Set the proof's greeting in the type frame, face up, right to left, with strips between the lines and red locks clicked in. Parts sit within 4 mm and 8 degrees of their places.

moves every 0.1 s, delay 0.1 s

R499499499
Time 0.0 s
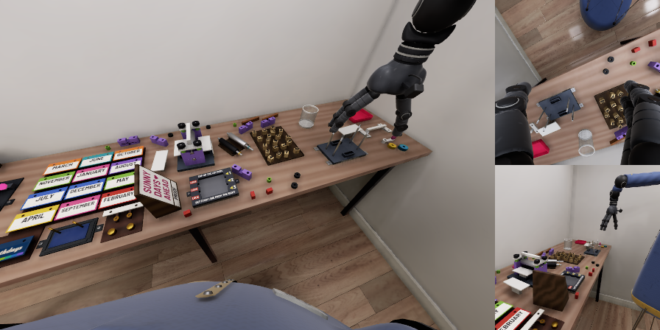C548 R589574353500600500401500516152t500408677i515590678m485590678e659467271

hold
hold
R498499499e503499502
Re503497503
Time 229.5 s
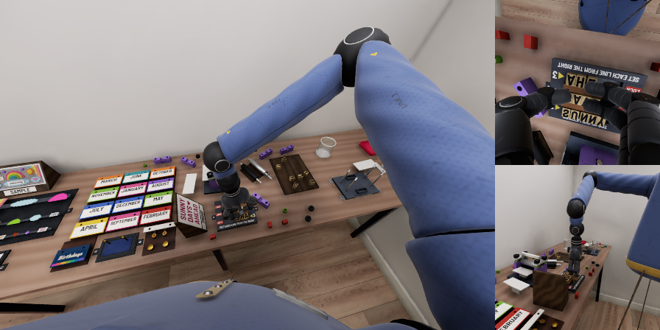C548 R498672336514599503410514458018t500479658i515519660m485519660e573529360

R549497534495470501500e562486487
R548497534496470501500e559486485
R548497534496470501500e557487483
R548497534497470501500e554488481
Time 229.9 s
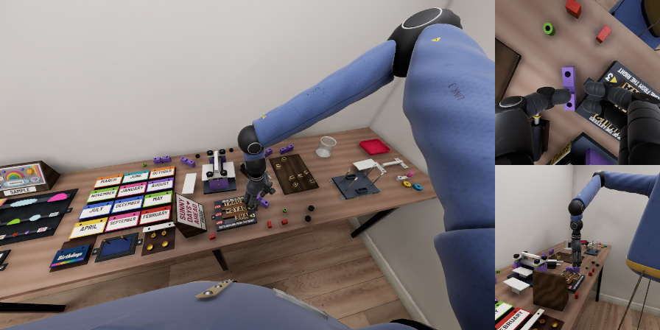C548 R519670351510599502438507422018t500479658i515519660m485519660e598522354

R547498534497469501500e548491481
R548498535497469501500e545491480
R548499534498470502500e539492480
R548500534498470502500e537492480
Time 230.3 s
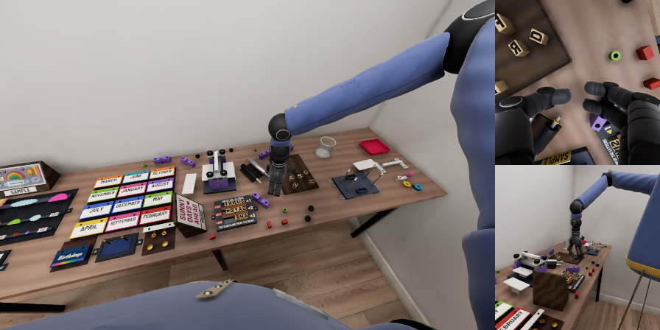C548 R543671369506600501486502401018t500479658i515519660m485519660e617517345

R548500534498469502500e531494482
R548501535499469502500e525495484
R549501535499469501500
R550502535499468501500
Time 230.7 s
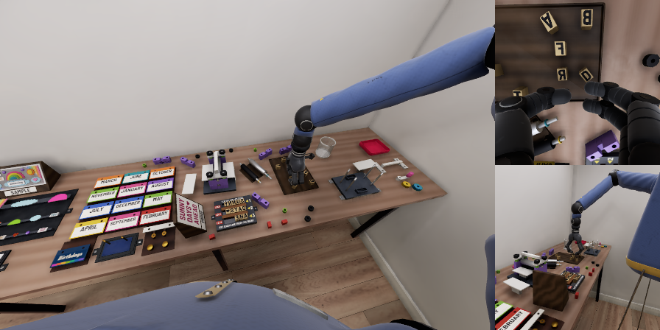C548 R562672383503600500528499404018t500479658i515519660m485519660e628514338

R545502532500471502500e522507488
R537502527500476502500e526521489
R527504518500482501500e523527492
R516506511501489500500e517526495
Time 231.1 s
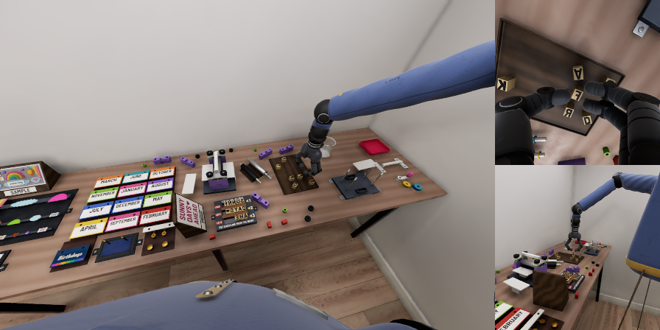C548 R579674396499600499561500421018t500479658i515519660m485519660e638520333

R507504505501495500500e509518498
Re503509500
hold
hold
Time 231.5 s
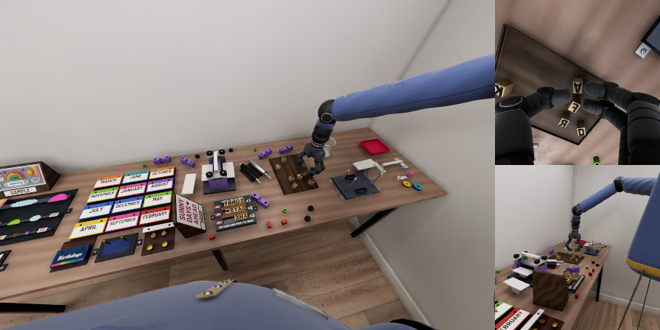C548 R581675397499600500565500424018t500479658i515519660m485519660e641524332

hold
hold
R499503499500498499500e502510501
R499508499500497499500e503518502
R499511499500497499500e503519502
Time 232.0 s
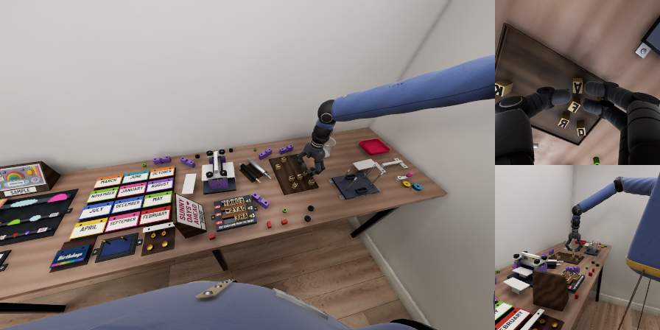C548 R581677398500600500566500425018t500479658i515519660m485519660e642527332

R499512499e504519501
R499509499501499500500e504517500
R499506499e505516499
hold
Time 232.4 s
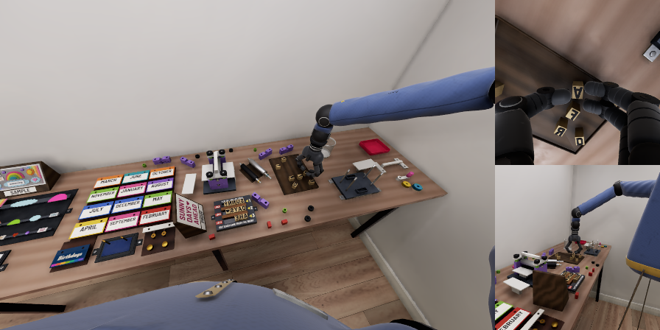C548 R582681397500600500568500427018t500479658i515519660m485519660e644534332

hold
hold
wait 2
Rt500506500i500495500m500495500
hold
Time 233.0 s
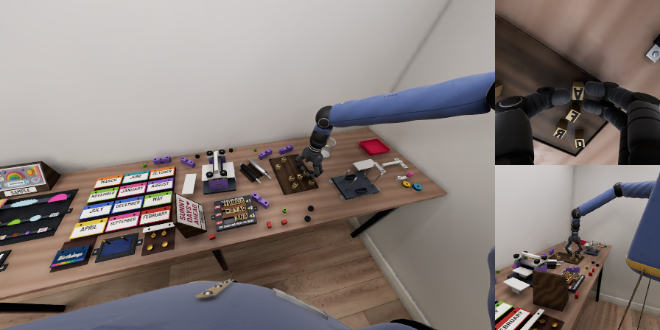C548 R581682398500600500568500427018t500479658i515519660m485519660e644534332

Rt500505500i500495500m500495500
Rt500500499i500499499m500499499
Rt500502498i500498498m500498498
Ri500498498
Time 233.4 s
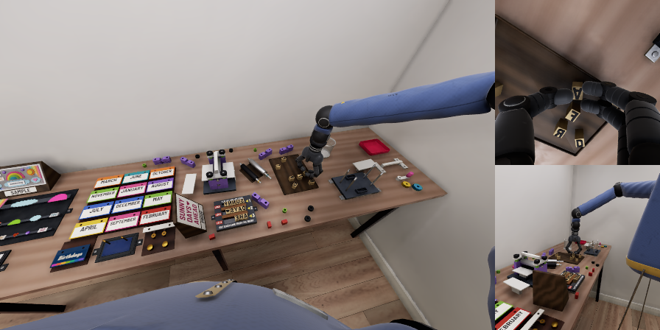C548 R581682398500600500568500427011t500482658i515516660m485516660e644534332

R499495499t500503498m500497499
R499487499i500497499
R498477498
R496467497500502500500
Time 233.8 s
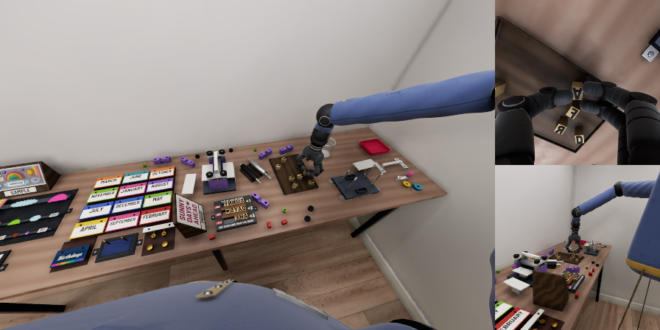C548 R581677397500600500568500427011t500482658i515516660m485516660e645531331

R486467490500508499500
R469477479500517498500
R456486471500525498500e487499510
R449491466501529498500e482502514
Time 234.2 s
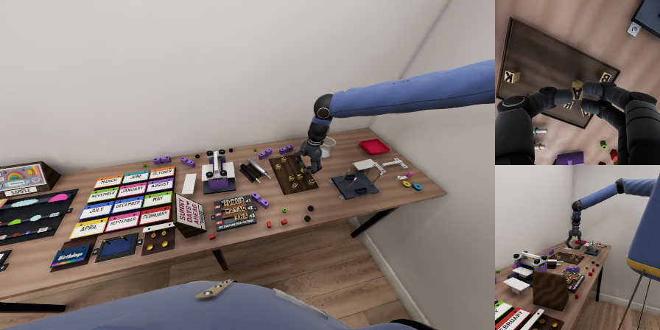C548 R570666389502600501548500412011t500482658i515516660m485516660e643527332

R447494465501530498500e478504517
R448496464501530498500
R448497465502530498500
R449498465502530498500
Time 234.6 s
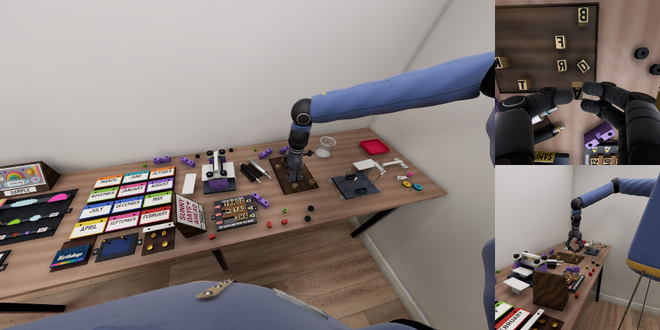C548 R548664374506600502504502400011t500482658i515516660m485516660e632528340

R449498465502530498500
R449498465502530498500e460507523
R449500465502529498500e456508523
R449501465503529498500e452511523
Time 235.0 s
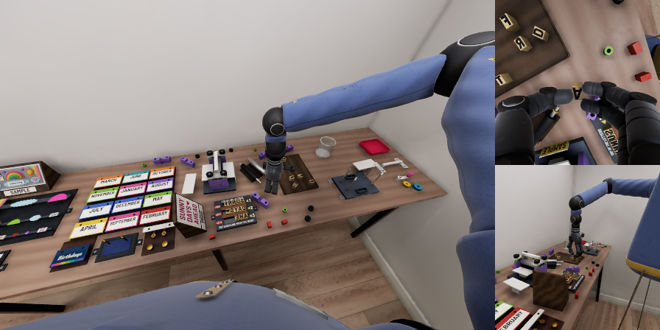C548 R526664358510599502459506409011t500482658i515516660m485516660e613532350

R450500466503529499500e450512520
R449501465503529499500e448512518
R449503464504530499500
R448503465505530499500
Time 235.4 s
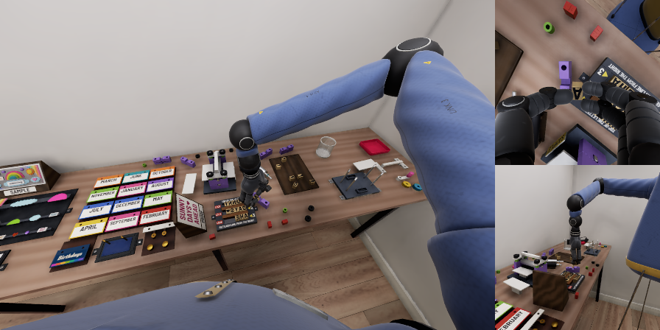C548 R504664343513599503424512436011t500482658i515516660m485516660e588536359

R449503465505530499500e437510512
R454505468504526499500e432490506
R463507475503521499500e437471500
R477511484502514500500e453473496
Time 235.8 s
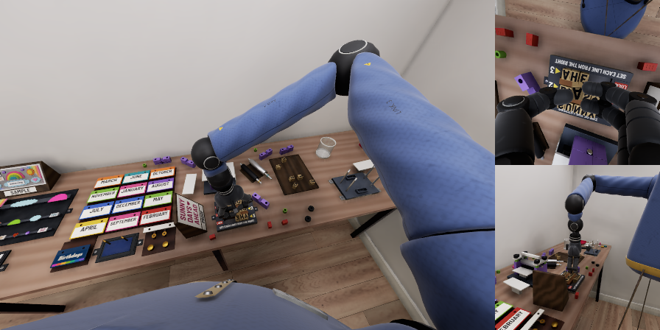C548 R485668329517599504406517471011t500482658i515516660m485516660e558533361

R490511493501506500500e475482497
R498507498500502501500e492493498
hold
R501499500
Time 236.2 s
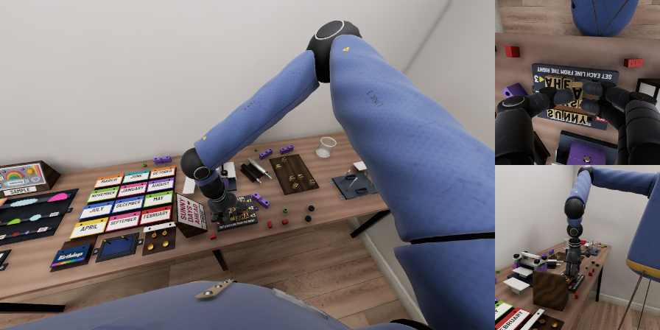C548 R483672327517598504404517477011t500482658i515516660m485516660e550528361

hold
R499500499
R499503499
R500507500
